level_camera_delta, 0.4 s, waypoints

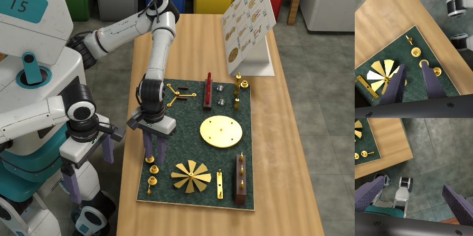R -187 940 696, 0 100 0, -47 0 -88, 128. L -43 1142 930, 3 100 -9, -86 7 51, 34. Base. Camera 2137, 2 72 69, 100 -2 0

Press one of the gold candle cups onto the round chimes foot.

R500500500 L489544487491417508500 B500500500
